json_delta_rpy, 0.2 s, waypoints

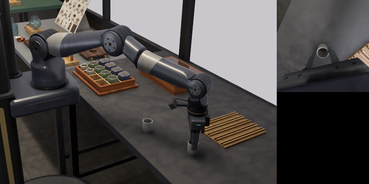R 373 -605 44, 0 0 -100, 54 84 0, 39. Base. Camera -392 -1458 790, 47 76 -44, 86 -52 3

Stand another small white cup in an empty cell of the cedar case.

{"arm": {"position": {"x": 0.2, "y": 0.0, "z": 0.1}, "rotation": {"roll": -0.1, "pitch": 0.0, "yaw": 0.0}, "grip": 0.25}}
